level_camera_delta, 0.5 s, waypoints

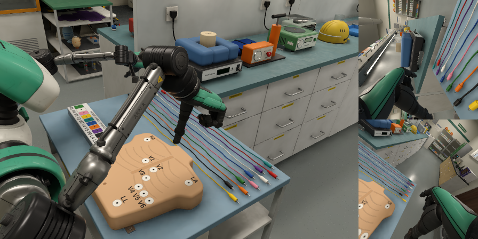R 62 382 558, 0 100 0, 82 0 57, 72, tips 15 -12 123, 15 106 124, 6 44 74, -10 40 66, -21 39 60. L -162 547 1256, -28 73 63, -85 12 -52, 72, tips 15 12 123, 15 -106 124, 6 -44 74, -10 -40 66, -21 -39 59. Base. Camera 1523, 3 53 84, 100 -5 0

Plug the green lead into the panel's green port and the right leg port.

R500500500500500500499t500500500i500500500m500500500r499500501l500500500 L476516501493494510499t500500500i500500500m500500500r500500500l500500501 B500500500
